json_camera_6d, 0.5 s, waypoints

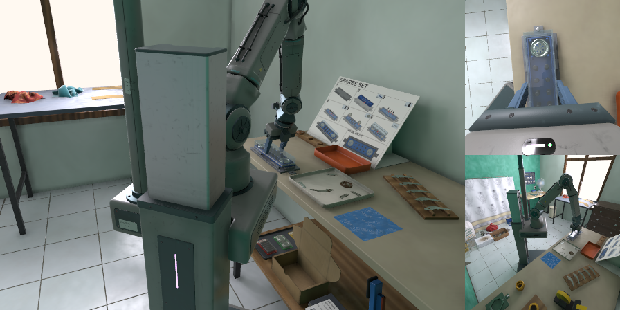R 162 -22 1284, -17 72 67, 91 -14 38, 56. Base. Camera 533, 2 -92 -40
{"arm": {"position": [0.162, -0.022, 1.284], "rotation": [-0.372, -0.676, 0.637, 0.913, -0.140, 0.384], "gripper": 0.056}, "base": [0.000, 0.000, 0.000]}

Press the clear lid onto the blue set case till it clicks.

{"arm": {"position": [0.161, -0.018, 1.287], "rotation": [-0.365, -0.683, 0.633, 0.915, -0.137, 0.379], "gripper": 0.069}, "base": [0.000, 0.000, 0.000]}
